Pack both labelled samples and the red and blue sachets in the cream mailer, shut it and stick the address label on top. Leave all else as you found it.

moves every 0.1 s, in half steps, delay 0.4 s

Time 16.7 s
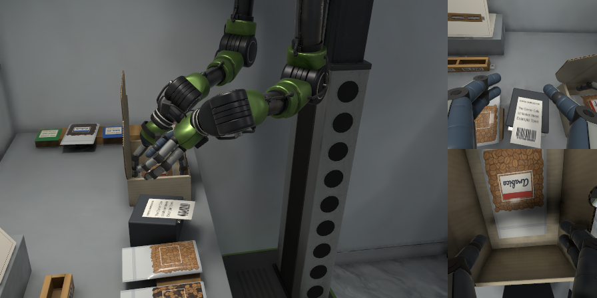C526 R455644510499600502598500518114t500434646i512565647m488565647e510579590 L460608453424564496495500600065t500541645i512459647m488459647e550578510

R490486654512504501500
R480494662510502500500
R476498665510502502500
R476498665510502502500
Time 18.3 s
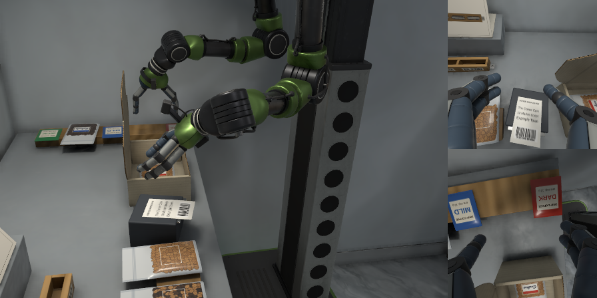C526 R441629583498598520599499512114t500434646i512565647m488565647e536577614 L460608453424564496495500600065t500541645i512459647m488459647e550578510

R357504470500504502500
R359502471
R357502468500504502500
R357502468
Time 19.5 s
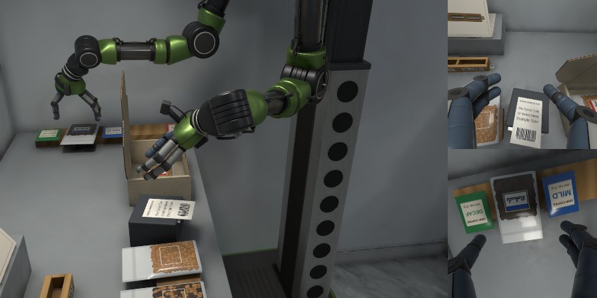C526 R381631572499598521600499507114t500434646i512565647m488565647e479571590 L460608453424564496495500600065t500541645i512459647m488459647e550578510

R505584489500498500500
R507604487
R507596487
R506580491
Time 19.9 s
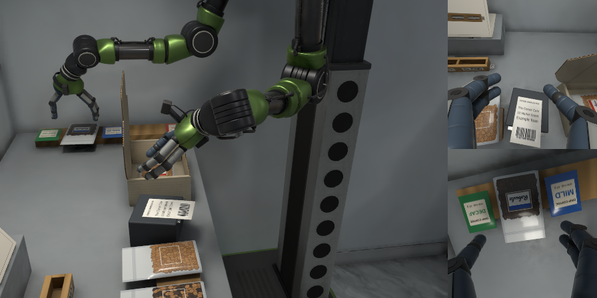C526 R379631572499598521600500507114t500434646i512565647m488565647e479571590 L460608453424564496495500600065t500541645i512459647m488459647e550578510

R506568493
R505548497
hold
hold
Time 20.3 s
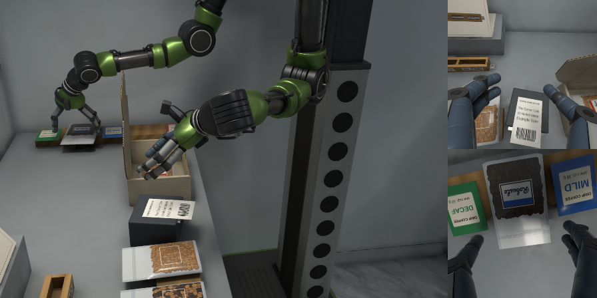C526 R379642570499598521600499508122t500430645i512569647m488569647e477570589 L460608453424564496495500600065t500541645i512459647m488459647e550578510

hold
hold
hold
Rt500508500i500491500m500491500
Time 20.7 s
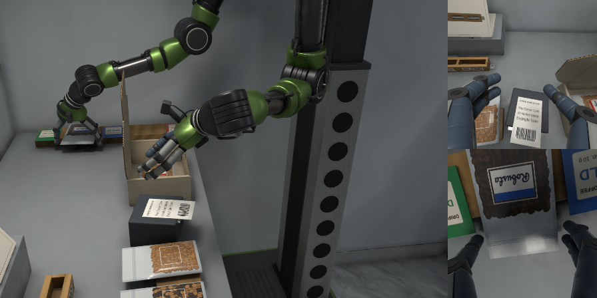C526 R380653569499598521600499508122t500430645i512569647m488569647e474568588 L460608453424564496495500600065t500541645i512459647m488459647e550578510

Rt500512500i500488500m500488500
Rt500512500i500488500m500488500
Rt500511500i500489500m500489500
Rt500501500i500494500m500501500
Rt500510501i500493501m500493501
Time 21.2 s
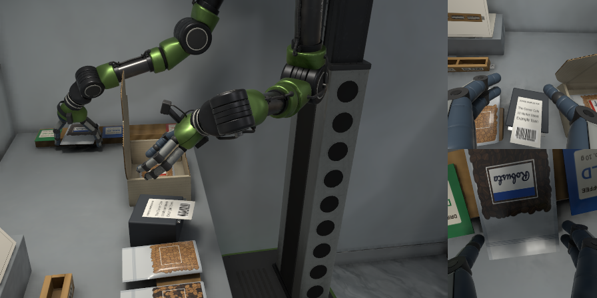C526 R380653569499598521600500508114t500434646i512565647m488564647e474568588 L460608453424564496495500600065t500541645i512459647m488459647e550578510

Rt500521501i500486501m500485501
Rt500531500i500479501m500477501
R502488500i500479501
R501470502t500530498i500476500m500477500
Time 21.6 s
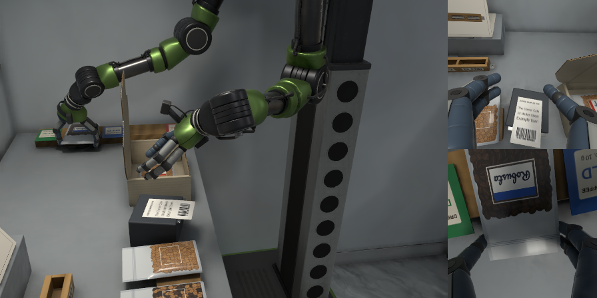C526 R380654569499598521600500508099t500440645i512556646m488557647e474568588 L460608453424564496495500600065t500541645i512459647m488459647e550578510

R503448507i500479500
R503430513
R504414517
R508406520
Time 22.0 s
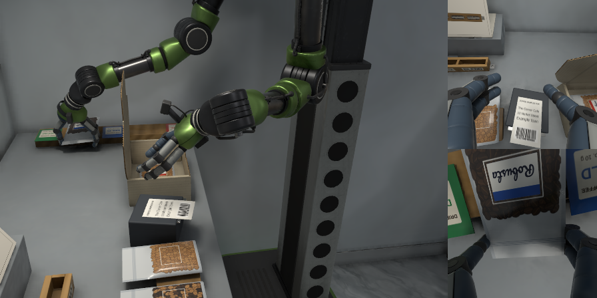C526 R380653569499598521600500508090t500446646i512553647m488553646e474568588 L460608453424564496495500600065t500541645i512459647m488459647e550578510

R506416518
R505444512
hold
hold
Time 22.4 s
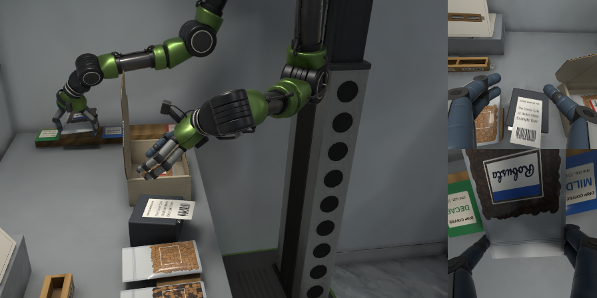C526 R380643571498598521600500508089t500446646i512551646m488552646e478570589 L460608453424564496495500600065t500541645i512459647m488459647e550578510

R501496502
hold
hold
R547494509
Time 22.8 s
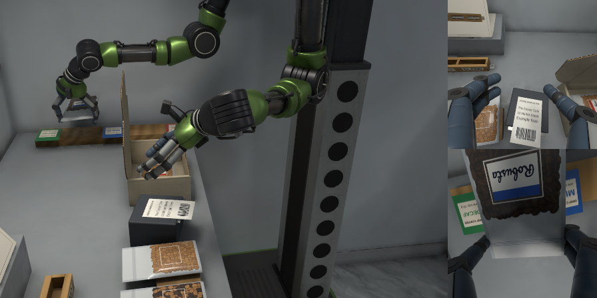C526 R381634572498598521600500508089t500446646i512551646m488552646e480572591 L460608453424564496495500600065t500541645i512459647m488459647e550578510

R590490517500498500500
R630488524
R645486528500496500500
R649486529
R649486529500496500500
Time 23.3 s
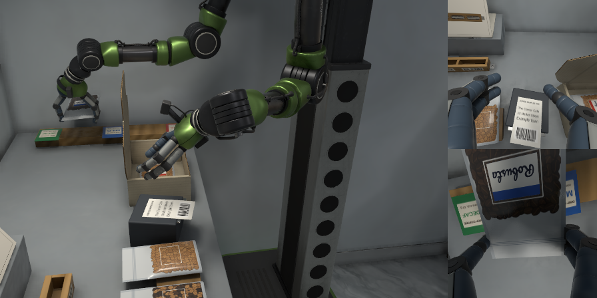C526 R383634573499598521600500508089t500446646i512551646m488552646e481572591 L460608453424564496495500600065t500541645i512459647m488459647e550578510

R647488529
R649488529500496498500
R649488529
R648486527
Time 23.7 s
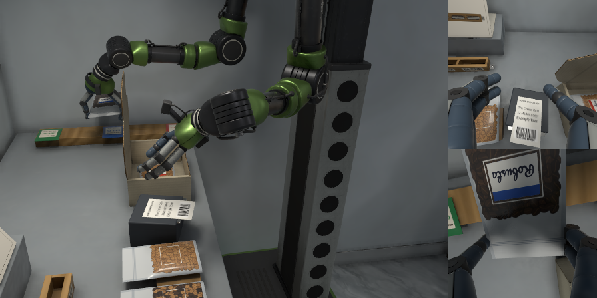C526 R404632577498598521600500510089t500446646i512551646m488552646e501578598 L460608453424564496495500600065t500541645i512459647m488459647e550578510

R638486514500498498500
R623488494500498500500
R596492457500496500500
R570494420
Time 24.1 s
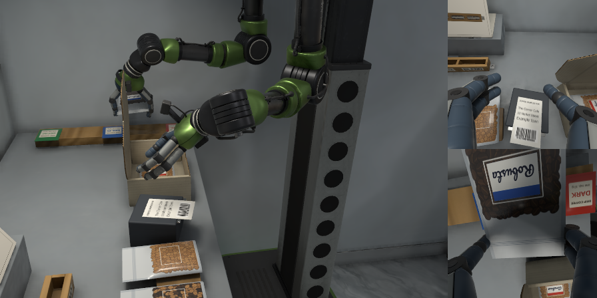C526 R427630581497598520599500512089t500446646i512551646m488552646e522580606 L460608453424564496495500600065t500541645i512459647m488459647e550578510

R547498388499498498500
R534498366497498497500
R528500357
R525498352496498499500
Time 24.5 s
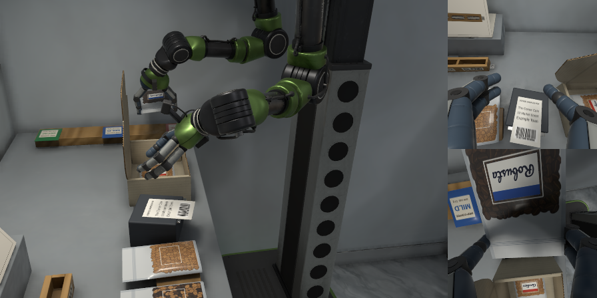C526 R444628581497598520599500513089t500446646i512551646m488552646e537577616 L460608453424564496495500600065t500541645i512459647m488459647e550578510

R525498350496498499500
R525498350496498499500
R527498350496498499500
R525498352496498499500
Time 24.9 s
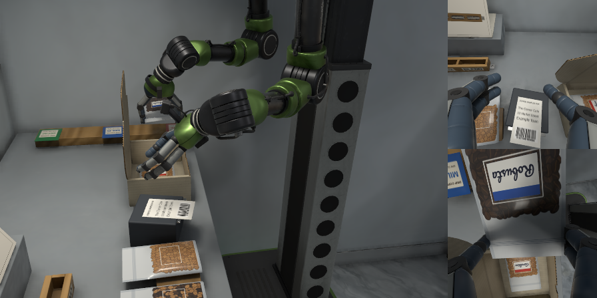C526 R450628560497598520599500514089t500446646i512551646m488552646e528578616 L460608453424564496495500600065t500541645i512459647m488459647e550578510

R524500354496498499500
R522504361494498499500
R517522385492498498500
R508544412488496497500
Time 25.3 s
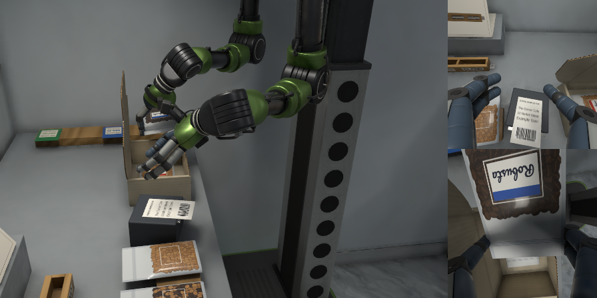C526 R454628536497598518599500515089t500446646i512551646m488552646e518580605 L460608453424564496495500600065t500541645i512459647m488459647e550578510

R498568446486496497500
R491586469482496496500
R490590489482498498500
R493588496482498498500
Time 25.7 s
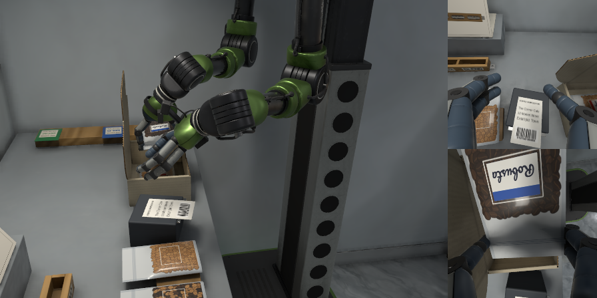C526 R457630516497599516599500516089t500446646i512551646m488552646e511579590 L460608453424564496495500600065t500541645i512459647m488459647e550578510

R496582501484500498500
R499574504486500499500
R501554504
R503530503494500499500
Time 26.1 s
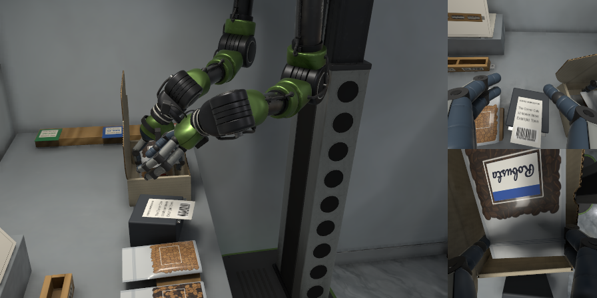C526 R456643510499600508598500518089t500446646i512551646m488552646e509578587 L460608453424564496495500600065t500541645i512459647m488459647e550578510

hold
R501502502498500500500
hold
hold
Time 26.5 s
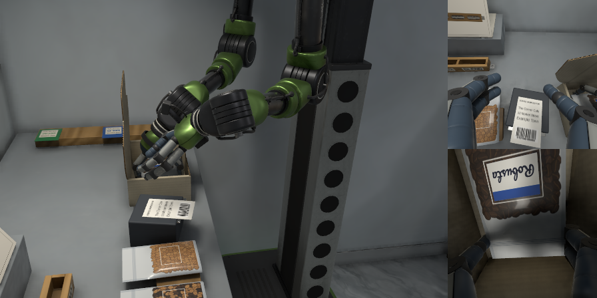C526 R455653510500600502598500518089t500446646i512551646m488552646e509578588 L460608453424564496495500600065t500541645i512459647m488459647e550578510

Rt500522499i500485500m500484501
Rt500507501i500495501m500494501
Rt500499500i500501500m500501500
Rt500499500i500502500m500502500
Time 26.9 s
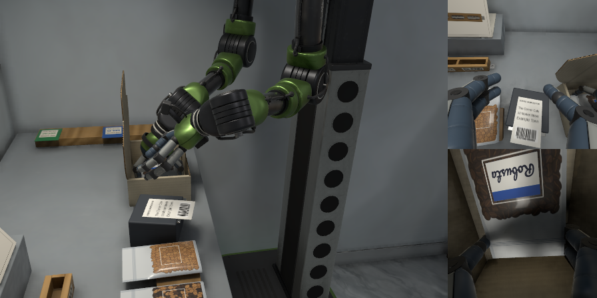C526 R455655510500600500598500518089t500446646i512551646m488552646e509578588 L460608453424564496495500600065t500541645i512459647m488459647e550578510

Rt500498500i500503500m500503500
Rt500498500i500504500m500504500
Rt500490500i500513500m500512500
Rt500489500
Rt500493500i500508500m500507500
Rt500499500i500502500m500501500
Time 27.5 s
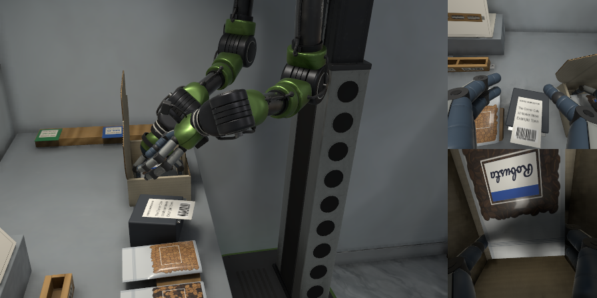C526 R455655510500600500598500518096t500442645i512554646m488556646e509578588 L460608453424564496495500600065t500541645i512459647m488459647e550578510

R501492502t500502500
R501456502502500500500i500499500
R503416503504500501500
R503380503506500501500
R505372505506500501500
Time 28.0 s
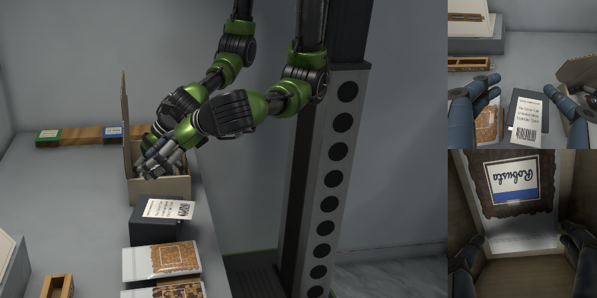C526 R455655510500600500598500518117t500432645i512566647m488566646e509578588 L460608453424564496495500600065t500541645i512459647m488459647e550578510

R503400505
hold
hold
hold
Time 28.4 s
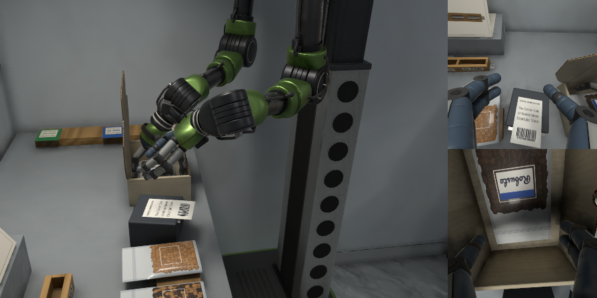C526 R455645510500600502598500518114t500434645i512565647m488565646e510579590 L460608453424564496495500600065t500541645i512459647m488459647e550578510

R501496502 L501498502
hold
R503496507498504501500t500504500i500496500m500495500
R500494535491526504500t500512500i500488500m500487500
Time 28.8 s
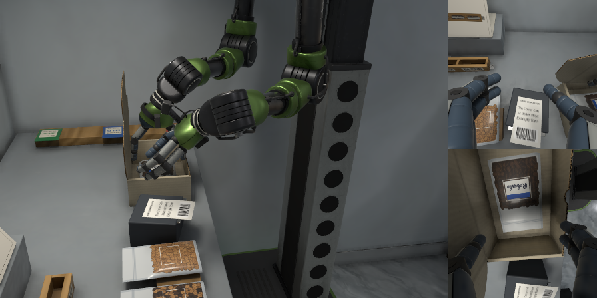C526 R455633510500600503598500518114t500434645i512565647m488565646e510579590 L460608453424564496495500600065t500541645i512459647m488459647e550578510

R496488569484552508500t500512500i500488500m500487500
R494486597477572511500t500512500i500488500m500487500
R492482611472582514500t500512500i500488500m500487500
R493482616470586514500t500512500i500488500m500487500
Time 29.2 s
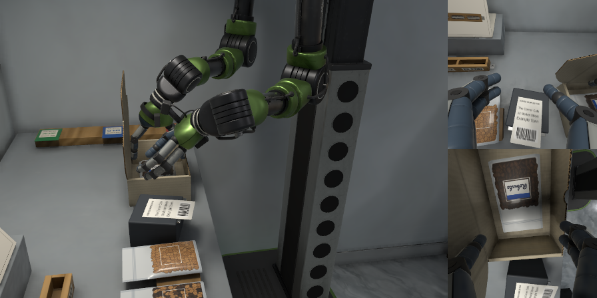C526 R455632511499600503599500517110t500436646i512563647m488563646e510579590 L460608453424564496495500600065t500541645i512459647m488459647e550578510

R493482616470588514500t500512500i500488500m500487500
R493482616472588514500t500512500i500488500m500487500
R494482614472588514500t500512500i500488500m500488500
R494482614472588514500t500512500i500488500m500488500
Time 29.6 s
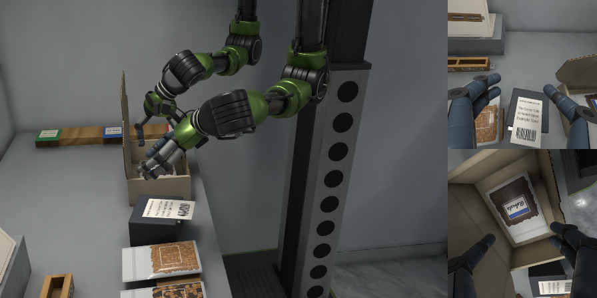C526 R454630524493599492598505481079t500451646i512548647m488547646e515580600 L460608453424564496495500600065t500541645i512459647m488459647e550578510

R493484609470588514500t500511500i500488500m500490500
R492488605468588513500t500507498i500495499m500495499
R489492598465586510500t500503500i500498500m500498500
R487496591461584509500t500505499i500496500m500497500
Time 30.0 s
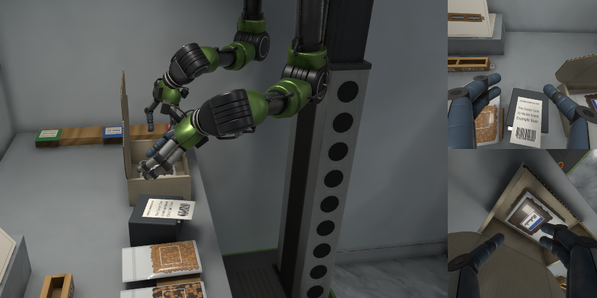C526 R453628541480596482579505438051t500465646i512534647m488532646e522579612 L460608453424564496495500600065t500541645i512459647m488459647e550578510

R487502583459582507500t500513497i500490498m500491498
R484506576455582506500t500502500i500498500m500499500
R484510568451580507500t500497501m500501501
R483514564449580507500
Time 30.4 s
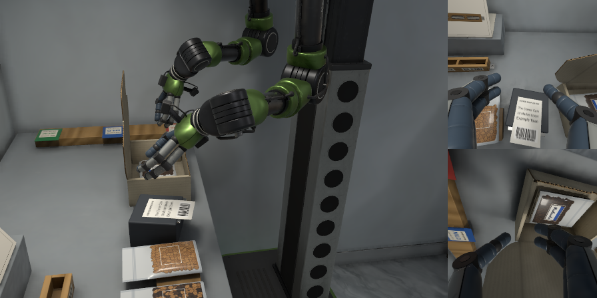C526 R451626557465591478543495410035t500474645i512527646m488525646e529578621 L460608453424564496495500600065t500541645i512459647m488459647e550578510

R481516561449578507500
R482516559447578506500
R480516559447578506500
R476518558447576506500
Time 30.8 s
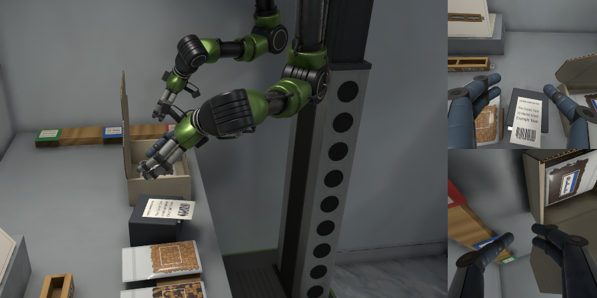C526 R448627568452584475502472404029t500477645i512523646m488523646e537575624 L460608453424564496495500600065t500541645i512459647m488459647e550578510

R467524554447574506500
R450534548445572506500
R429546541445568506500
R403560535444564503500
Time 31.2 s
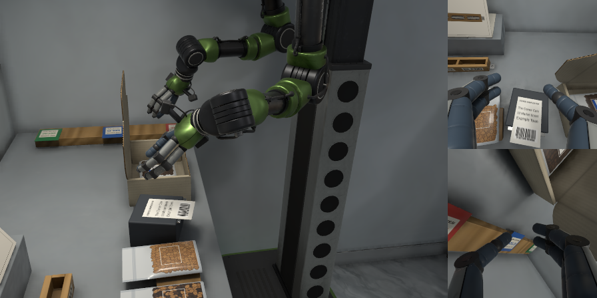C526 R444629577439575475467447422032t500475645i512524646m488524647e546573622 L460608453424564496495500600065t500541645i512459647m488459647e550578510

R393566528446558504500
R413552521460542503500
hold
hold
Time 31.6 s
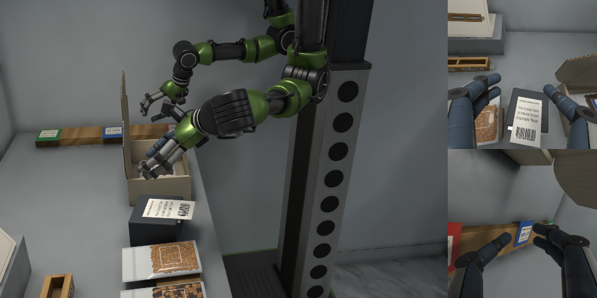C526 R436635584428566480445428458032t500475645i512524646m488524647e549574615 L460608453424564496495500600065t500541645i512459647m488459647e550578510

hold
hold
hold
R495526497499504504500
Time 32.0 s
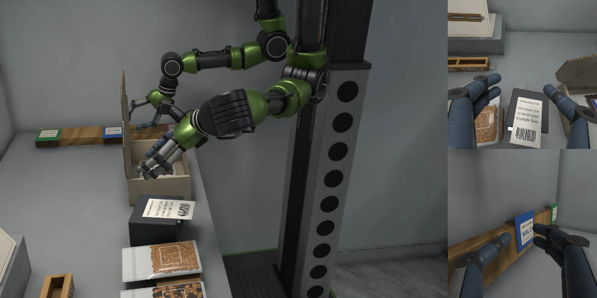C526 R423642587423562483440421486032t500475645i512524646m488524647e540577608 L460608453424565496495500600065t500541645i512459647m488459647e550578510

R485550492499506506500
R476564488498508508500
R470560487498508508500
R464544485499506506500
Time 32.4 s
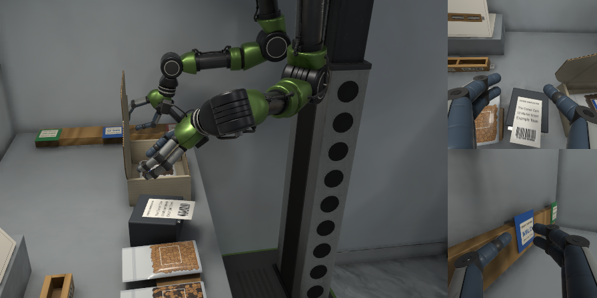C526 R423642587423561483440421487032t500475645i512524646m488524647e539577607 L460608453424564496495500600065t500541645i512459647m488459647e550578510

R455530489t500494502
R445512489t500496501
R447502490
R463500493
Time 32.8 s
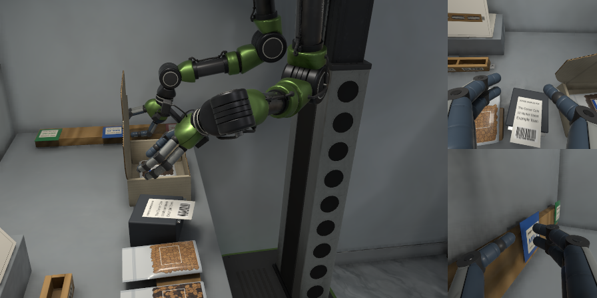C526 R420650585420558486442419490027t500479644i512524646m488524647e535578607 L460608453424564496495500600065t500541645i512459647m488459647e550578510

hold
hold
hold
hold
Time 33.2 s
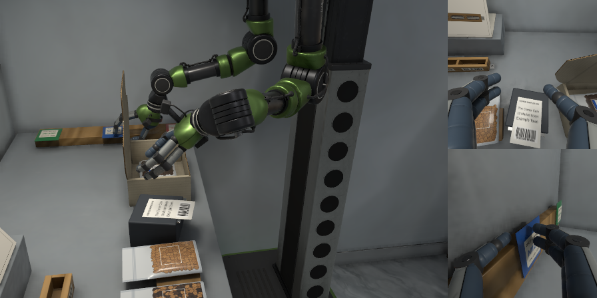C526 R412653584419557487443418491033t500474646i512524646m488524647e528579606 L460608454424564496495500600065t500541645i512459647m488459647e550578510

Rt500501500
Rt500504500i500496500m500495500
Rt500505500
R502498500t500506500i500496500m500495500
Rt500506500i500496500m500495500
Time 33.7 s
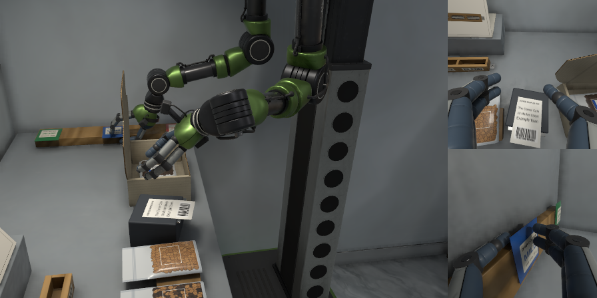C526 R410653583419557487443418491033t500474646i512524646m488524647e525580606 L460608453424564496495500600065t500541645i512459647m488459647e550578510

Rt500506500i500496500m500495500
Rt500506500i500496500m500495500
Rt500506500i500496500m500494500
Rt500506500i500496501m500499500
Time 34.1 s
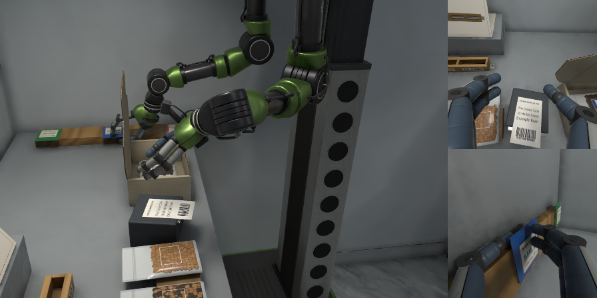C526 R410653583419557487443418491024t500479646i512520646m488519647e525580606 L460608453424564496495500600065t500541645i512459647m488459647e550578510

Rt500501499i500496500
Rt500500499i500495500
Ri500494499
Ri500495500
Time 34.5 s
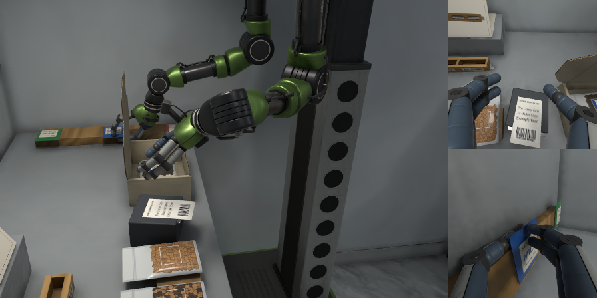C526 R410653583419557487443418491013t500485646i512516646m488515647e525579606 L460608453424564496495500600065t500541645i512459647m488459647e550578510

Rt500502499i500499499m500497499
Rt500508497i500496498m500493497
Rt500512495i500493496m500490496
Rt500513495i500491496m500489496
